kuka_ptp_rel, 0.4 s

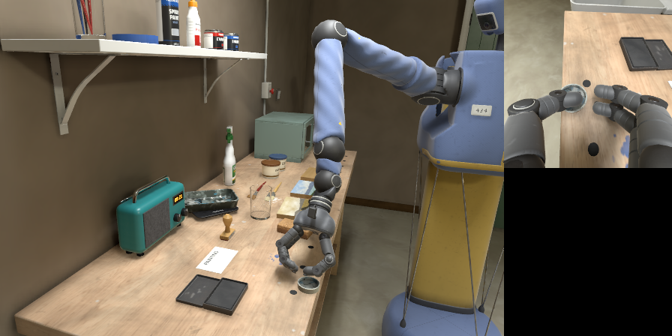R joints -61 137 14 92 -9 -18 -128, 960 -579 33, 68 -12 -72, -14 -99 3, 16, tips 0 -20 159, 15 19 160, -15 19 160. Torso joints 738. Camera 1749 -440 547, -91 -31 -29, -33 94 2

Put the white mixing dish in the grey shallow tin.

PTP_REL {A1 -1.09, A2 0.30, A3 0.18, A4 -0.42, A5 0.53, A6 -0.41, A7 0.15}
GRIP(16.1)
